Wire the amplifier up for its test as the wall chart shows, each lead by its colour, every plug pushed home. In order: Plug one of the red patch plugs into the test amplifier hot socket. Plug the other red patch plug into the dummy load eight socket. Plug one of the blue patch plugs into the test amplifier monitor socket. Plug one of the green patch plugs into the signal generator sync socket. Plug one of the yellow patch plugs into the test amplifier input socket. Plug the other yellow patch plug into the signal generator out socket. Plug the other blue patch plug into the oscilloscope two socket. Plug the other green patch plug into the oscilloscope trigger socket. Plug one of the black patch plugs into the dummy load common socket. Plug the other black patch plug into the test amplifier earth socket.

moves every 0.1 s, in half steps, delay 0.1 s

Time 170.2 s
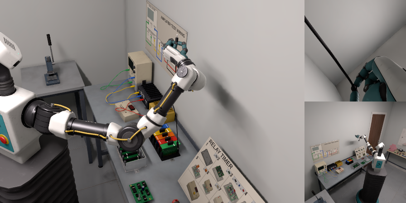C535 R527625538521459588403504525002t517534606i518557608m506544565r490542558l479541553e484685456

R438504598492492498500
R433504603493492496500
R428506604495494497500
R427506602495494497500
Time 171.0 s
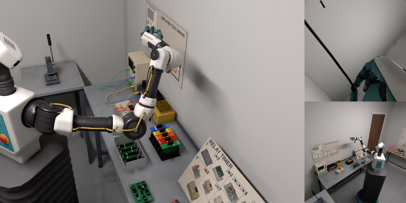C535 R502628576513466593402508516001t517534607i518557608m506544565r490542558l479541553e484696484

R411514593496496500500
R410514591496496500500
R410514586496498500500
R410514582495498502500
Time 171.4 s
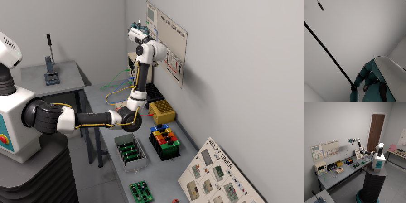C535 R486632594510469594401508513001t517534607i518557608m506544565r490542559l479541553e478703502

R407516580
R402518580496498503500
R398518580496500503500
R396518579496500503500
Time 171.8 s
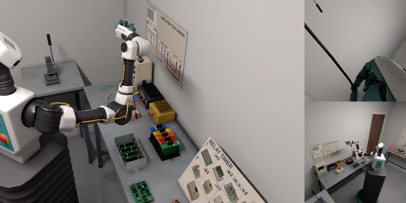C535 R469636610510471595401507512001t517534607i518557608m506544565r490542559l479541553e465709521

R396518574496500503500
R401518568495500504500
R410514559
R421512552496502503500
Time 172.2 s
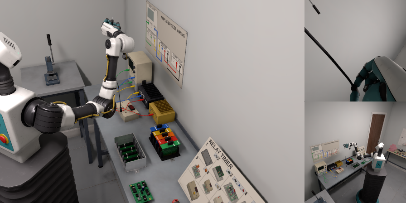C535 R450640624510474596401505512001t517534607i518557608m506544565r490542559l479541553e446713537

R430512543496502503500
R435512538496502503500
R441510535496500503500
R449506530
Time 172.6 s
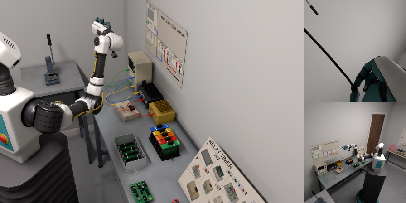C535 R437643633512476596401503513001t517534607i518557608m506544565r490542559l479541553e430714545

R458504521497500501500
R468502515
R477502510499502502500
R483500507
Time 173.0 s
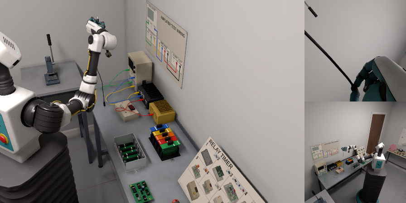C535 R430644637512478597401503513001t517534607i518557608m506544565r490542559l479541553e421713548

hold
hold
hold
hold
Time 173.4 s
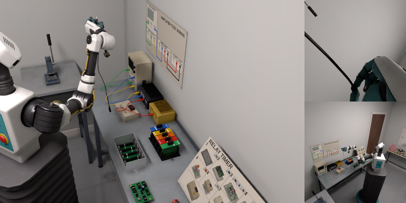C535 R429645638513478597401502514001t517534607i518557608m506544565r490542559l479541553e418713548

hold
hold
R497494496
hold
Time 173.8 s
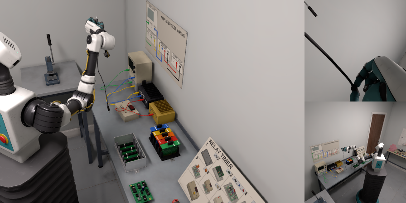C535 R429645638513478597401502514001t517534607i518557608m506544565r490542559l479541553e418713548

hold
hold
hold
hold
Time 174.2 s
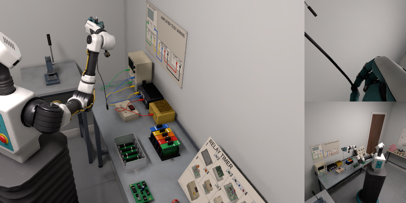C535 R429644638513478597401502514001t517534607i518557608m506544565r490542559l479541553e419713548

hold
hold
hold
hold
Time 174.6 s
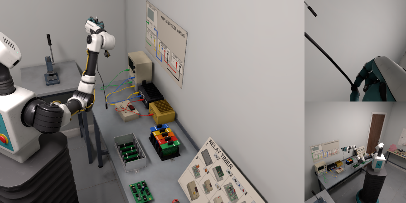C535 R429644638513478597401502514001t517534607i518557608m506544565r490542559l479541553e419713548

hold
hold
hold
hold
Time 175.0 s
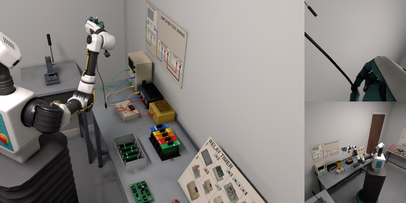C535 R429644638513478597401502514001t517534607i518557608m506544565r490542559l479541553e419713548

hold
hold
hold
hold
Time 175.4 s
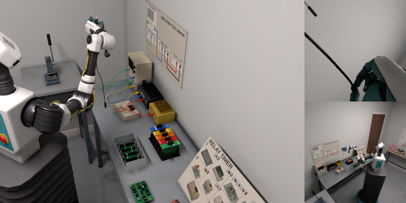C535 R429644638513478597401502514001t517534607i518557608m506544565r490542559l479541553e419713548

hold
hold
hold
Rt500504498i500497499
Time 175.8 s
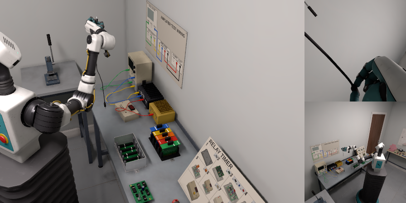C535 R429644638513478597401502514001t517534607i518557608m506544565r490542559l479541553e419713548

hold
hold
hold
hold
